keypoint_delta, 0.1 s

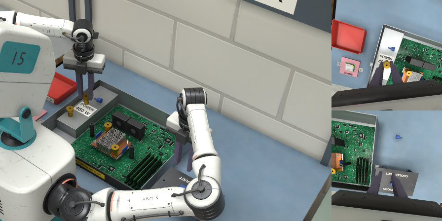R 137 1165 1077, 0 100 0, 83 1 -56, 34. L -194 1164 1373, 1 100 0, 99 -1 -15, 23. Base. Camera 1265, 5 66 75, 100 -7 0

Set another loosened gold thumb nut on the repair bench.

R500500500 L486510513474500501521500501 B500500500
